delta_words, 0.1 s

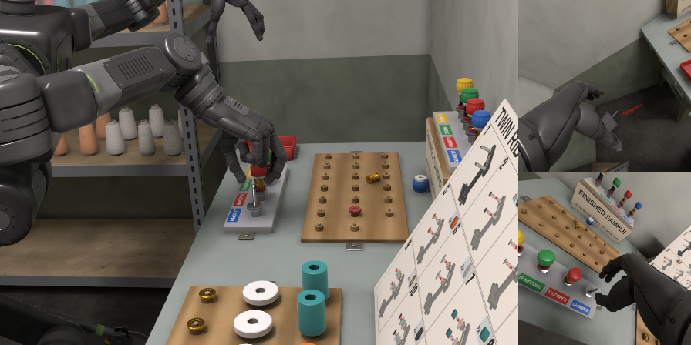R -37 420 993, 3 100 -1, 99 -3 -14, 30, tips 15 25 124, 24 70 125, 6 69 125, -10 41 62, -22 40 56. L -79 311 1562, 0 100 0, -99 0 -12, 96, tips 15 12 123, 21 -106 124, 4 -106 125, -13 -107 122, -28 -104 102. Base. Camera 508, -3 39 92, 100 7 0

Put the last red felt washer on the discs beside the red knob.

R right 42 up 10 near 3 tipaway 0 open 1t500500500i500500500m500500500r500500502l500500502 L right 0 B500500500
